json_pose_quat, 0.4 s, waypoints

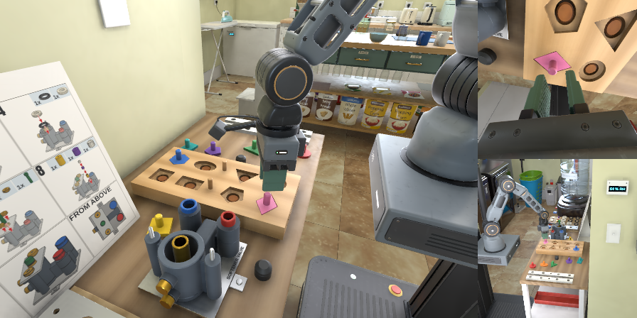R 379 194 93, 0 0 -100, 42 -91 0, 26. Base. Camera 302 573 380, 30 -79 -54, -93 -36 2
{"arm": {"position": [0.379, 0.194, 0.093], "rotation": [0.001, -0.977, -0.213, 0.001], "gripper": 0.026}, "base": [0.000, 0.000, 0.000]}

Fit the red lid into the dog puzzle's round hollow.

{"arm": {"position": [0.363, 0.049, 0.106], "rotation": [-0.003, -0.961, -0.277, -0.001]}}
